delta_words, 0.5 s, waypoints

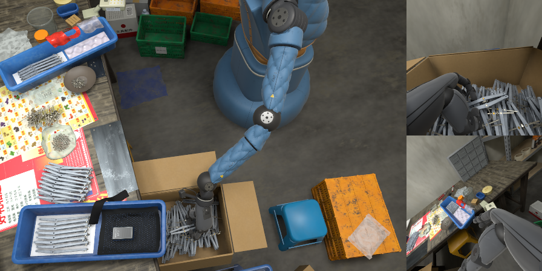R -169 779 928, -9 50 -86, -86 40 32, 96, tips 17 -13 122, 29 106 124, 6 107 125, -18 107 121. L -32 1233 156, -47 86 -18, -41 -3 91, 8, tips 17 -28 109, 25 -59 109, 6 -45 64, -14 -43 57. Camera 1706, 1 92 40, 100 -1 0

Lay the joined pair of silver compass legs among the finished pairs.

R right 0 tipaway 0 L right 0 open 4t500504500i501496500m500500500r500500501
